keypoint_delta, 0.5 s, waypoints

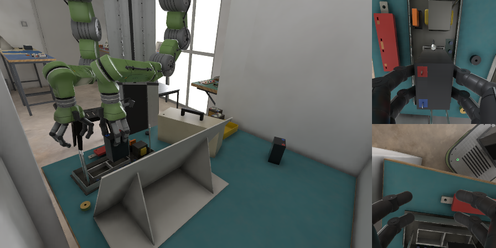R -411 403 601, 0 100 1, 49 0 87, 60, tips 18 -37 138, 18 38 138, -18 38 139, -18 -38 139. L -241 368 575, 0 100 0, 77 0 -64, 40, tips 19 27 146, 18 -28 146, -18 -28 146, -18 28 146. Base. Camera 494, 3 45 89, 100 -7 0

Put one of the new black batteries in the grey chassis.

R501500500501499505497500497t500501500i500499500m500500500r500500500 L497517500489500510512500491t499467485i500549472m500549473r500453474 B500500500
